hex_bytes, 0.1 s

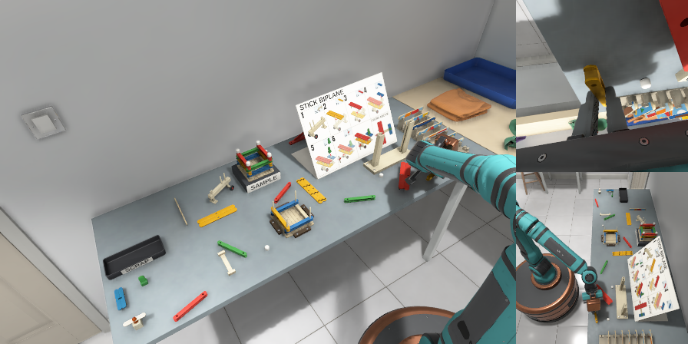R 589 867 893, 54 72 44, -63 1 78, 11. Base. Camera 902, -6 67 74, 100 9 0

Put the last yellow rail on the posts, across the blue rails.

87F88670C76E7F9790FF3800800800
